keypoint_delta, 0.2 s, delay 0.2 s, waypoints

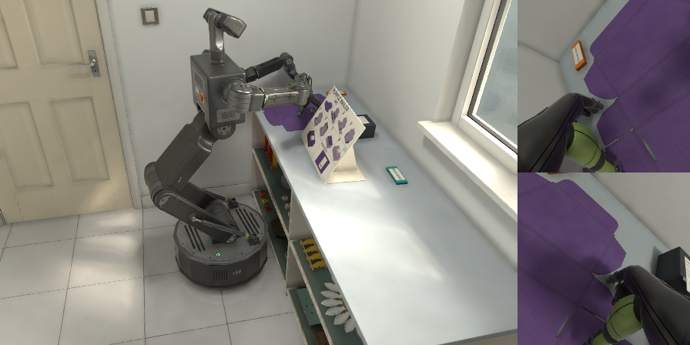R 285 1121 2185, -20 98 -5, 95 21 22, 72, tips 15 -12 123, 15 106 124, 6 44 74, -10 40 67, -22 39 60. L 221 1120 2470, -23 97 8, -95 -21 -22, 96, tips 15 12 123, 21 -106 124, 4 -106 125, -13 -107 122, -28 -104 102. Base. Camera 1905, 1 56 83, 100 -1 0

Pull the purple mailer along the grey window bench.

R500504500500500500500500499t500500500i500500500m500500501r500500500l500499501 L500501500499500500499501499t500500500m500500500 B500500500
